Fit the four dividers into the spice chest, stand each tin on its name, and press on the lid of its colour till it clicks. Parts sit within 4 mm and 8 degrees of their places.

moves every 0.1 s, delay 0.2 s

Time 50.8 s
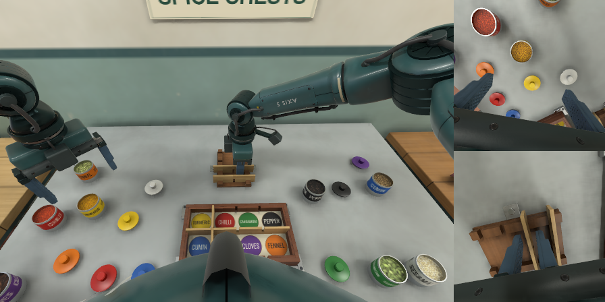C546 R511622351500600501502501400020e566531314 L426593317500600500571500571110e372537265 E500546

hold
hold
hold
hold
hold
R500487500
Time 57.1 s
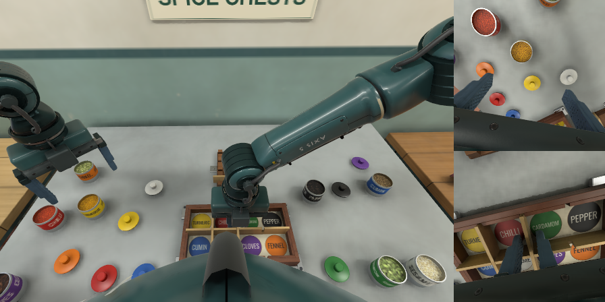C546 R508620307499600501600501502022e572525312 L426594317500600500571500571110e372537265 E500546

R503485522500528500500e505491496
R503492524500532500500e503493497
R503495524500532500500
R502497525500532500500
R502498525500532500500
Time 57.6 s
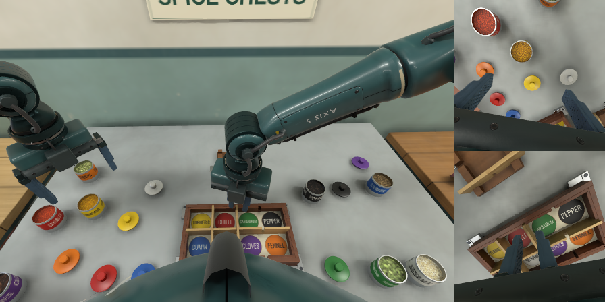C546 R509610316499600501592501461022e575520310 L426594317500600500571500571110e372537265 E500546

R503499524500532500500
R503499524500532500500
R503500525500532500500
R502501525500533500500e495499501
R502502525500532500500
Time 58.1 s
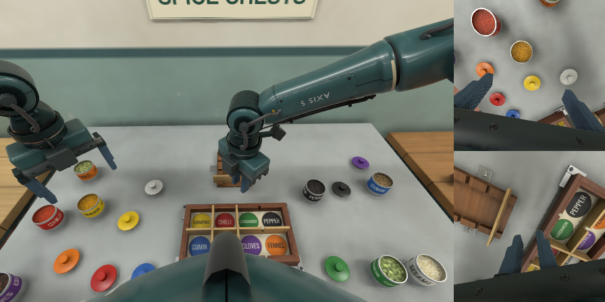C546 R510609329500600501555501416022e575521311 L426593317500600500571500571110e372537265 E500546

R502503523501530500500
R502506519501525500500
R502506513500517500500
R501503506500508500500
hold
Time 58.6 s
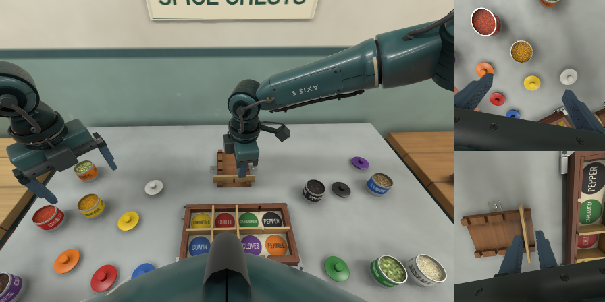C546 R511611341500600501505501400022e572523312 L426594317500600500571500571110e372537265 E500546

hold
hold
R500511500
R500522500500499500500
R500526500
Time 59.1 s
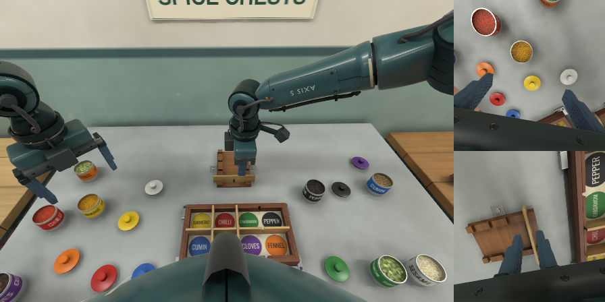C546 R511612342500600501501501400022e572524312 L426594317500600500571500571110e372537265 E500546

R499521500
R500514500
R500508500
hold
R500501500
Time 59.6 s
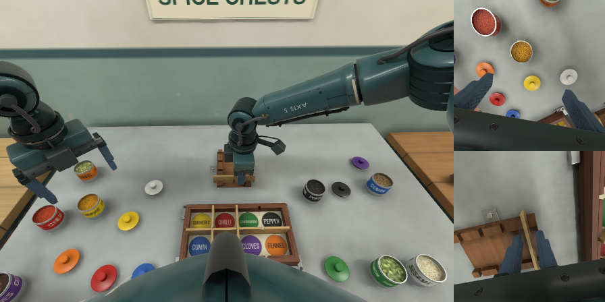C546 R511622342500600501502501400022e570530313 L426594317500600500571500571110e372537265 E500546

hold
R500500500500500500478
hold
hold
hold
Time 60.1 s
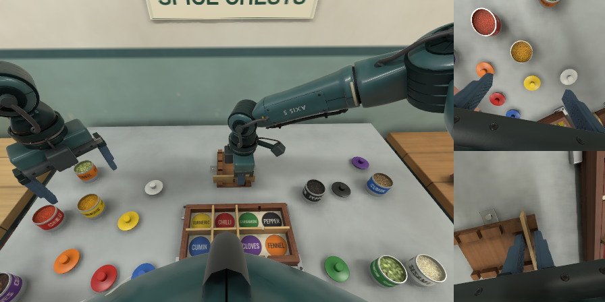C546 R511623342500600501502501400008e570530313 L426594317500600500571500571110e372537265 E500546

hold
hold
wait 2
R500486500
R500472500
R501460499500498500500
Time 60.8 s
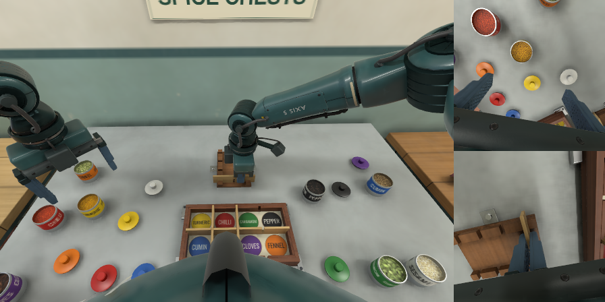C546 R511621342500600501502501400004e570529313 L426594317500600500571500571110e372537265 E500546

R502457495500494500500e508473492
R504467488500484500500
R506483480499474500500
R508494476499469500500
R508498476499469500500
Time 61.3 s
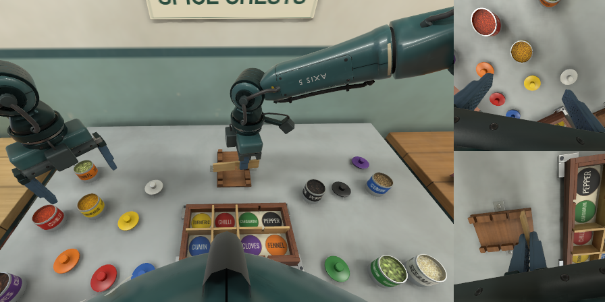C546 R513604337499600501524501403004e576518309 L426594317500600500571500571110e372537265 E500546

R507501477499469500500
R507503476499468500500
R508505476499469500500
R508505476499469501500e509501497
R508506476498469501500e509500497
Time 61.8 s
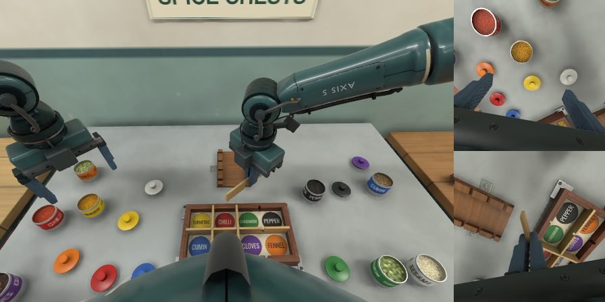C546 R517604324499600500573501431004e584519307 L426593317500600500571500571110e372537265 E500546

R508507476499469500500
R508508476499469500500
R508509477499469500500
R507510480499473500500
R505511484499479500500
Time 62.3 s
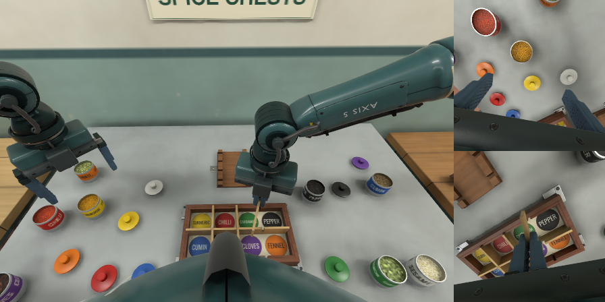C546 R521609312500600498598500482004e588520306 L426594317500600500571500571110e372537265 E500546

R503507490499488500500
hold
R500500500
hold
R500501500
R500504500
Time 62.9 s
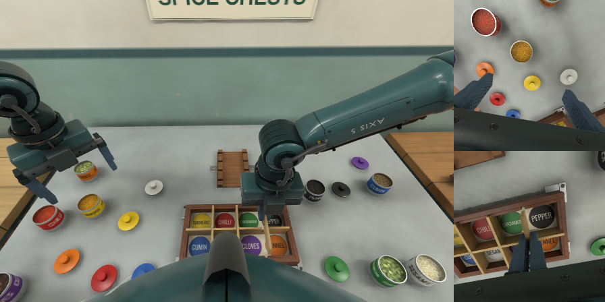C546 R522612307500600497600500502004e589522306 L426594317500600500571500571110e372537265 E500546

R500508501501500501500
R499507501
R498505500
R499505500
R501506500
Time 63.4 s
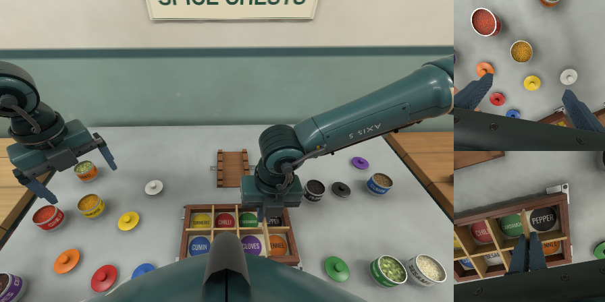C546 R522615308499600498600501502004e588524307 L426594317500600500571500571110e372537265 E500546

R501504500
R500502500
R498501500
R498501501
R499502501
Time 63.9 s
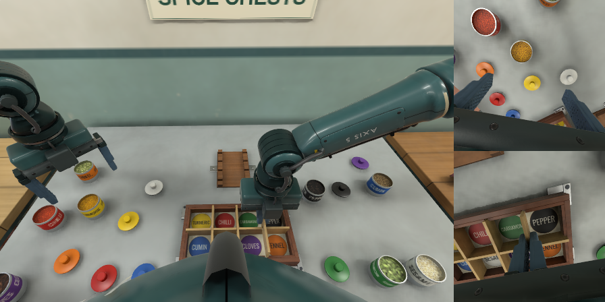C546 R522616308499600498600501502004e588525308 L426594317500600500571500571110e372537265 E500546

R499503502
R499503501
R500502501
R502502501
R503502501e501498499
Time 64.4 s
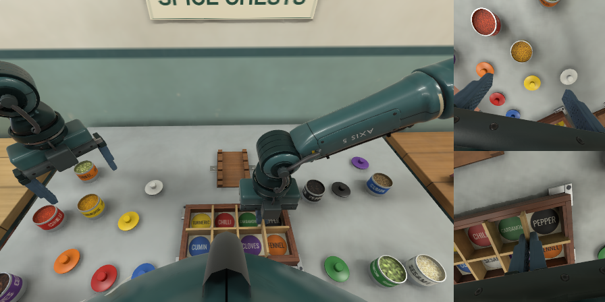C546 R522617308500600498600500502004e588526308 L426594317500600500571500571110e372537265 E500546

R502503500502501500500
R501504499
R501506499502500499500
R500507500
R500508500501500500500
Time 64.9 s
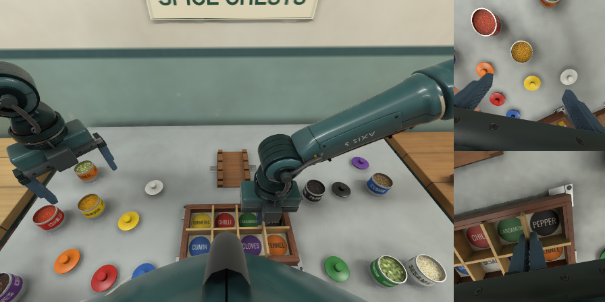C546 R522619308499600500600501502004e587525308 L426594317500600500571500571110e372537265 E500546

R500508500
R500505500
R500503500
hold
hold
R500503500500500500518
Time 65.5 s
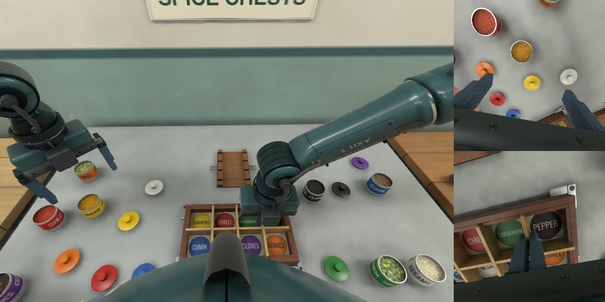C546 R522621308499600501600501502004e587527309 L426594317500600500571500571110e372537265 E500546

hold
hold
hold
hold
hold
R500491500
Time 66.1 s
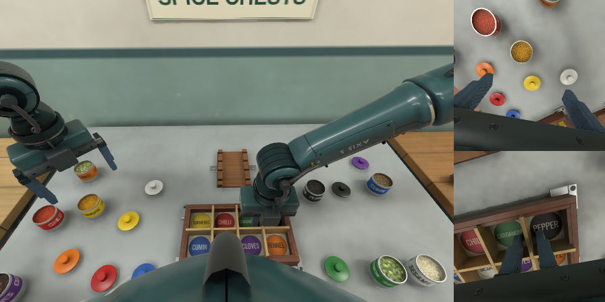C546 R522622308499600501600501502022e586527309 L426594317500600500571500571110e372537265 E500546

R500477500
R506469507500504500500
R516471517500511499500
R523479526500517500540
R526488530500520500540
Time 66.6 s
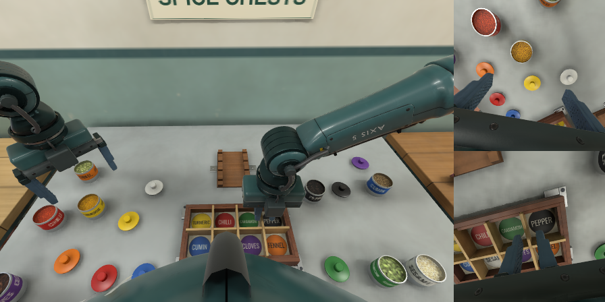C546 R525611311500600501600501495022e592521305 L426594317500600500571500571110e372537265 E500546

R527495530500520500540e519498488
R528498531500520500500e517499489
R528499531500519500500e514502491
R528501531500519500500e512504493
R527503530500520500500
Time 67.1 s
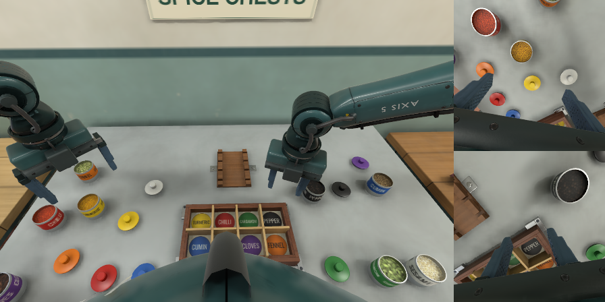C546 R540608327499600501592501460064e602521299 L426594317500600500571500571110e372537265 E500546

R527504530500520500500
R525506528500518500500
R521508524500515499500
R514507516500510499500
R507504507
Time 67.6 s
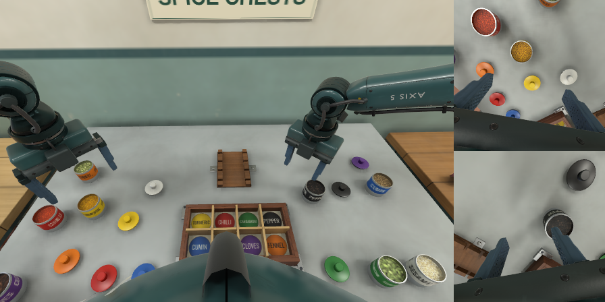C546 R553610342499600501573501432068e605524297 L426594317500600500571500571110e372537265 E500546

hold
hold
hold
B496498501
B485492503
B472486505
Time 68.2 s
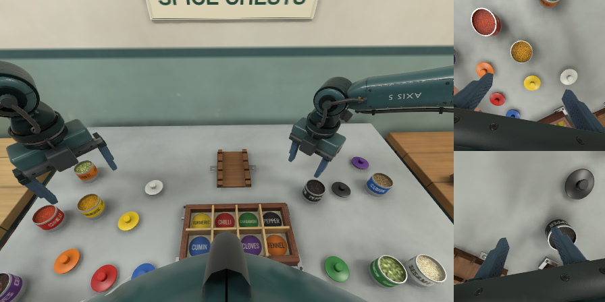C546 R555611344500600501571501429068e606525297 L426594317500600500571500571110e372537265 E500546

B465482506
B468484506
B481490504
hold
hold
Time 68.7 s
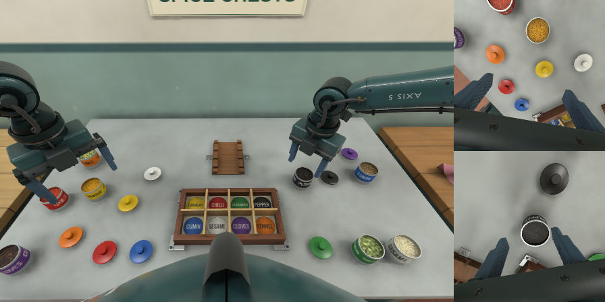C546 R555611344500600501571501429068e606525297 L426593318500600501571500571110e372537265 E500546

hold
hold
hold
hold
R500502500
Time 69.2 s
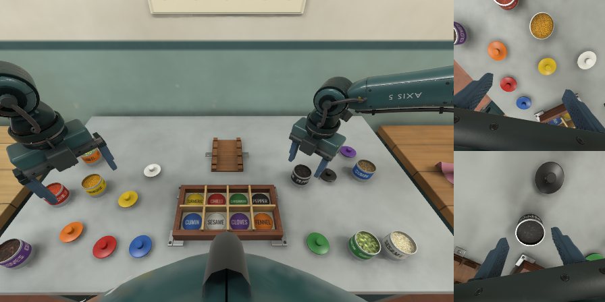C546 R555611344500600501571501429068e606525297 L426594317500600500571500571110e372537265 E500546

R501508500
R501516500e501512502
R501518500e502516502
R501515500e501514502
R500509500e502508500
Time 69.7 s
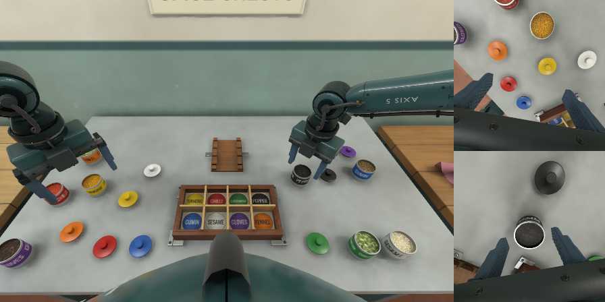C546 R555616343500600501571501430068e606529298 L426594317500600500571500571110e372537265 E500546

R500505500e501504500
hold
hold
R499500500500500500460
R499500500500500500460
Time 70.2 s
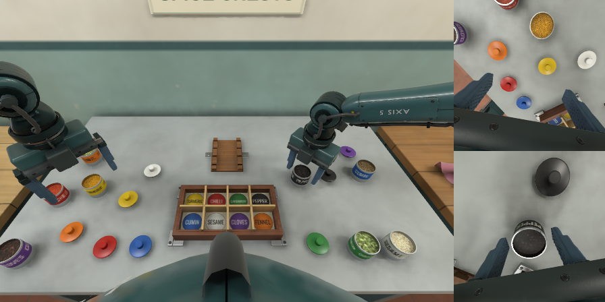C546 R555619344500600501571501429068e606531298 L426594317500600500571500571110e372537265 E500546

R500500500500500500460
R500500500500500500460
R500500500500500500460
R500500500500500500490
R500500500500500500490
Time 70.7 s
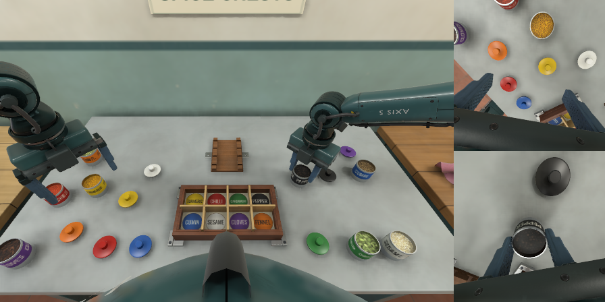C546 R555619344500600501571501429049e606532298 L426594317500600500571500571110e372537265 E500546

R500500500500500500490
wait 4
R497488497
R491476494
R481469489
R472470482
R465474478
R463480477e482484508
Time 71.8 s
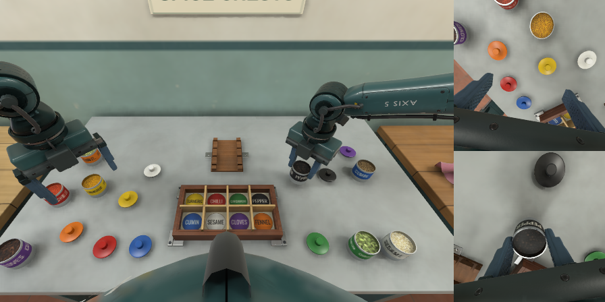C546 R550610340500600501571501429049e605526298 L426594317500600500571500571110e372537265 E500546

R461486476
R461490476
R466496479
R473501483
R485503490
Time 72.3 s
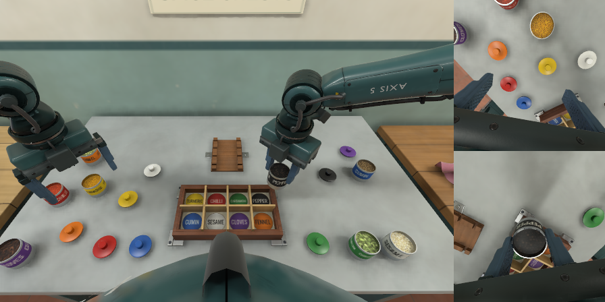C546 R530601328500600501571501429049e595520303 L426594317500600500571500571110e372537265 E500546

R495501497
hold
hold
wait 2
R500510500
R500520501
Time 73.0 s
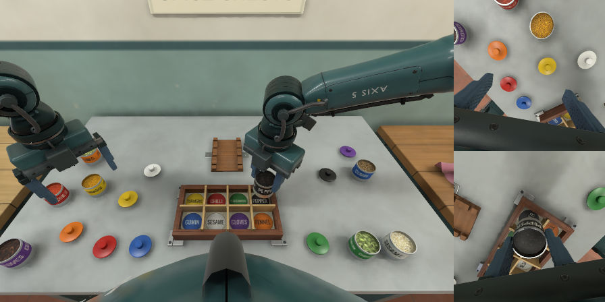C546 R524602324500600501571501429049e592520304 L426594317500600500571500571110e372537265 E500546

R499527500
R500527500e492511506
R500523500
R500516500
R500508500
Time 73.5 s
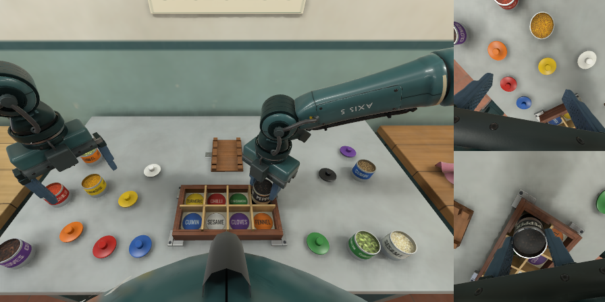C546 R524613324500600501571501429049e589526307 L426594317500600500571500571110e372537265 E500546

hold
hold
R500501500500500500510
hold
hold
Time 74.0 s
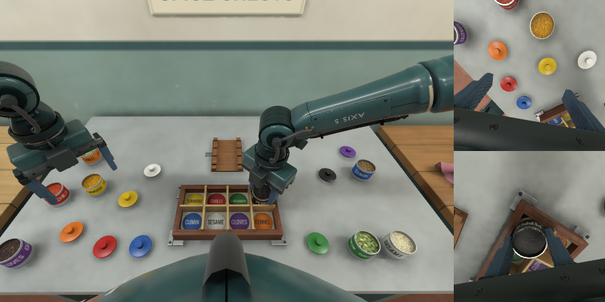C546 R524616325500600501571501429050e589527308 L426594317500600500571500571110e372537265 E500546

hold
R500492500
R500478500
R509471496
R524474487
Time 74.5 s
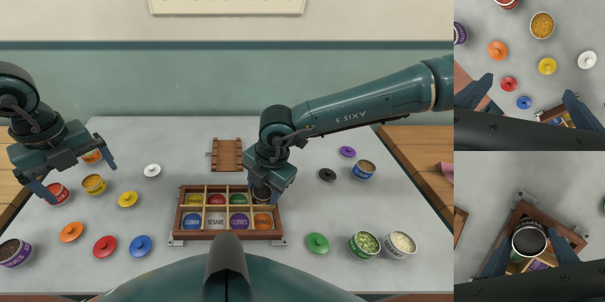C546 R524612324500600501571501429059e590525307 L426594317500600500571500571110e372537265 E500546

R538483479500500500509
R545491476
R547498475e544499465
R547502474e542506462
R547505474e545518456
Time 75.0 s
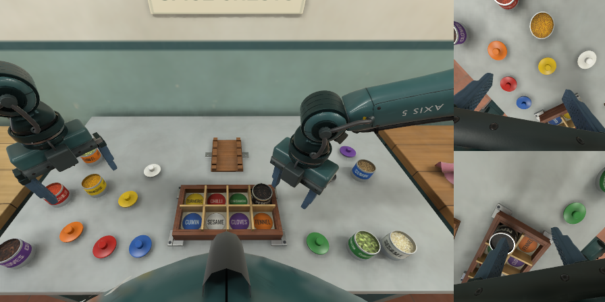C546 R543604315499600502571502429068e609521293 L426594317500600500571500571110e372537265 E500546

R547507474e544525450
R547508474e540530444
R546509475e534532439
R542511477e526530440
R536512481
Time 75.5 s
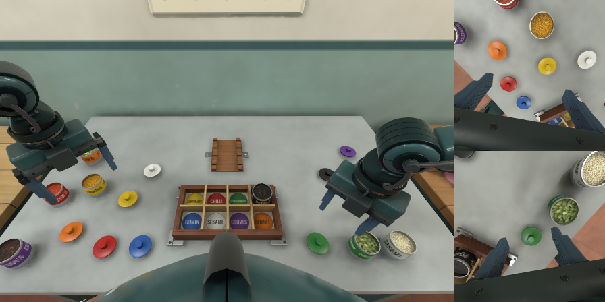C546 R567608301499600502571502429068e631534265 L426594317500600500571500571110e372537265 E500546

R524510487
hold
R502501499
R500500501
hold
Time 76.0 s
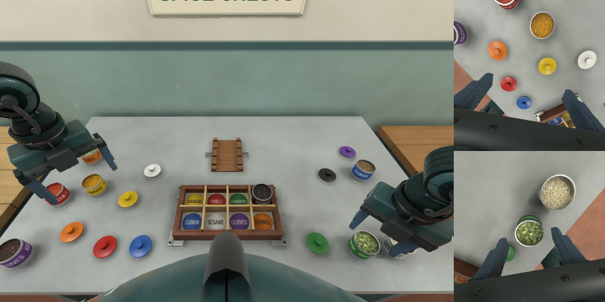C546 R578612295500600501571501429068e636540249 L426594317500600500571500571110e372537265 E500546

hold
R500508499
R499516498
R499518498
R500514500
R500509500
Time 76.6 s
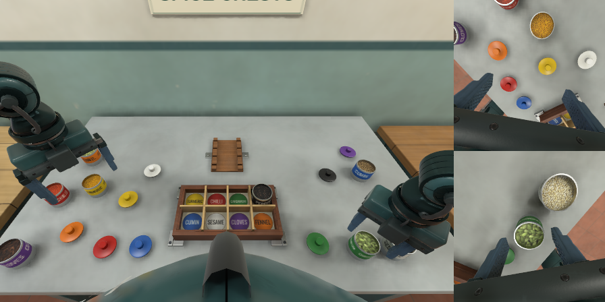C546 R578616295500600501571501429068e635541251 L426594317500600500571500571110e372537265 E500546

R500505500
hold
hold
R500500500500500500460
R500500500500500500460
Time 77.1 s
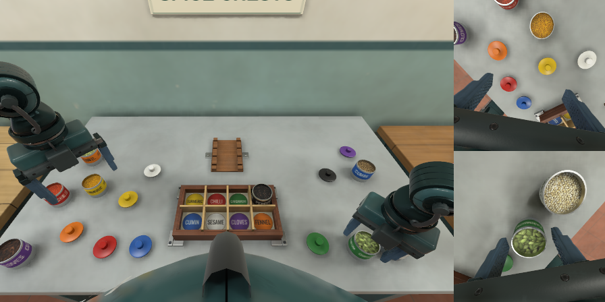C546 R578619295500600501571501429068e635541252 L426594317500600500571500571110e372537265 E500546

R500500500500500500460
R500500500500500501460
R500500500500500500460
R500500500500500500490
R500500500500500500490
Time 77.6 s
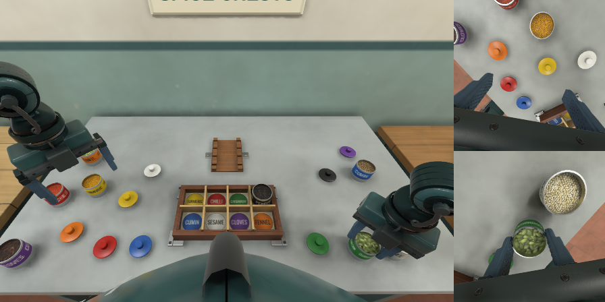C546 R578619295500600501571501429049e635541251 L426594317500600500571500571110e372537265 E500546

R500500500500500500490
hold
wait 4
R497486501
R493472503
R480468509
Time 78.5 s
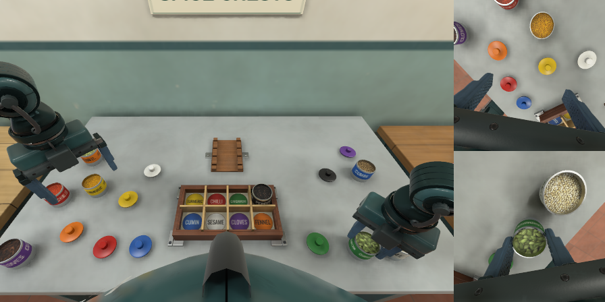C546 R578619295500600501571501429049e635541251 L426594317500600500571500571110e372537265 E500546

R466472515
R457478520
R453482521
R451486521
R451489521
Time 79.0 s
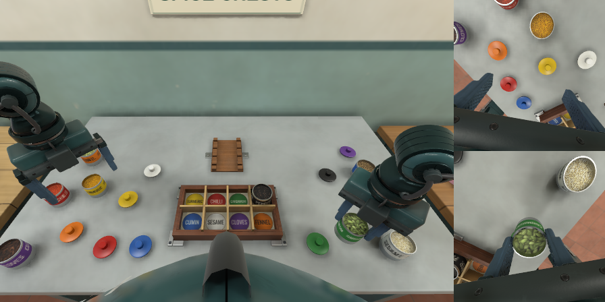C546 R562605302500600501571501429049e627533273 L426594317500600500571500571110e372537265 E500546

R451492521
R451493522
R451494522e456492537
R450496522e452494534
R450498522e452497529
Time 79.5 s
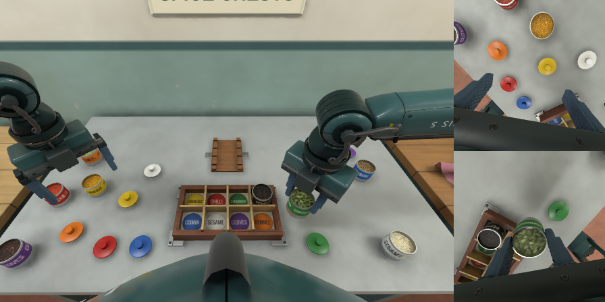C546 R536599313500600501571501429049e605528298 L426594317500600500571500571110e372537265 E500546

R453501521e454501524
R460507517
R469510514
R483508508
hold
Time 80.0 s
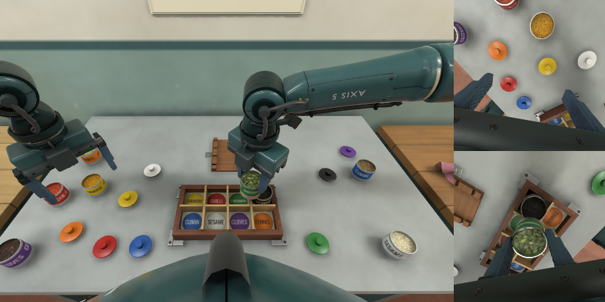C546 R512600323500600501571501429049e583529310 L426594317500600500571500571110e372537265 E500546

hold
hold
hold
hold
R500510500
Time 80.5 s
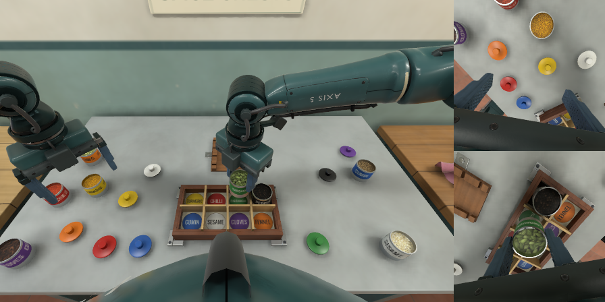C546 R509601324499600501571501429049e582530311 L426594317500600500571500571110e372537265 E500546

R500521500
R500528500
R500527500
R500522499
R500515500
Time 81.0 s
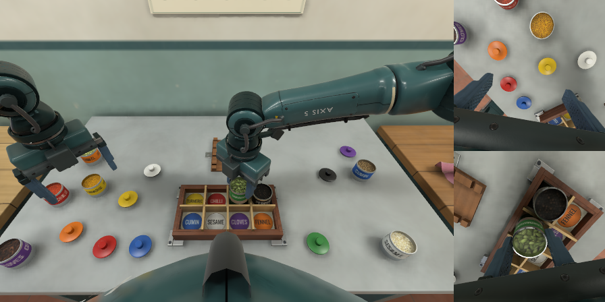C546 R509612325500600501571501429049e581535312 L426594317500600500571500571110e372537265 E500546

R500508500
hold
hold
R500502500499500500510
R500502500500500500509
hold
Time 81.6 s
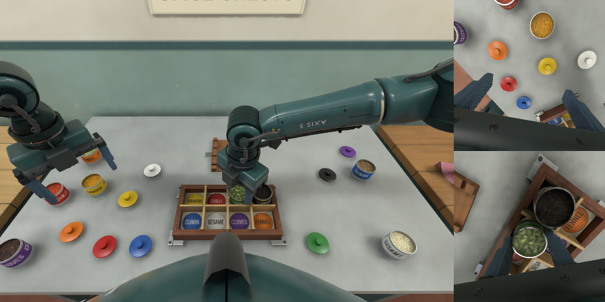C546 R509615325499600501571501429049e580537312 L426594317500600500571500571110e372537265 E500546

R500499500500500500500
R500497500
R500486500
R503474499
R515468495
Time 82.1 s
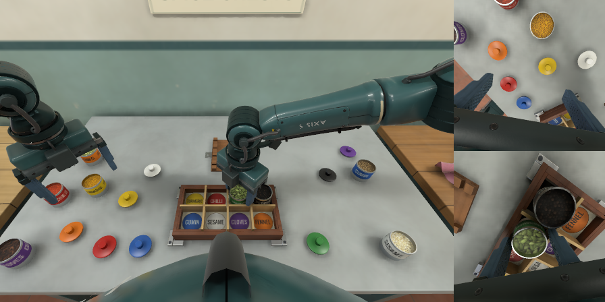C546 R509615325500600501571501429058e580537312 L426594317500600500571500571110e372537265 E500546

R530472490500500500510e532479486
R542481486
R547491484
R549497483
R550500483
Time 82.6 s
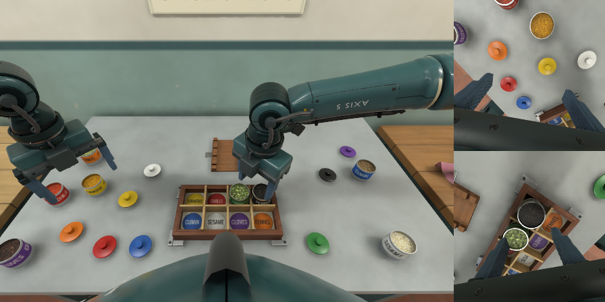C546 R523602320499600501571502429068e598529304 L426594317500600500571500571110e372537265 E500546

R550502483
R549503483
R549504483e539505456
R549505483
R550505484
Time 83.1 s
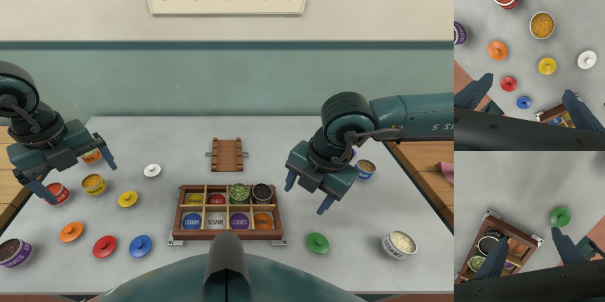C546 R549603311499600501571502429068e621531283 L426594317500600500571500571110e372537265 E500546

R549506483
R549507483
R549508483
R548509484
R547510484
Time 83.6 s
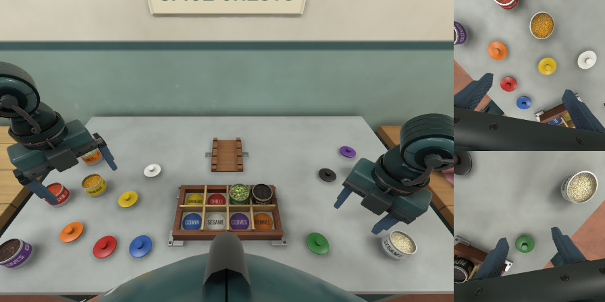C546 R575606302499600501571501429068e635539253 L426594317500600500571500571110e372537265 E500546

R541511486
R532511490
R518507495e498507483
hold
hold
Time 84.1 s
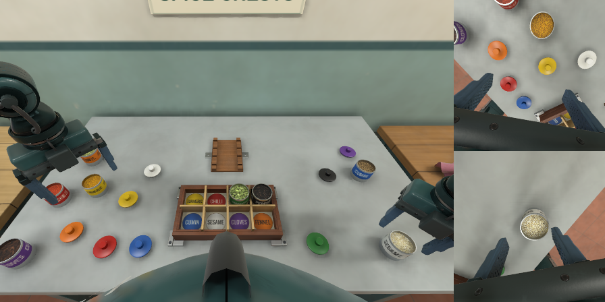C546 R596611295500600501571501429068e636545231 L426594317500600500571500571110e372537265 E500546

hold
hold
hold
R500508500
R501516499
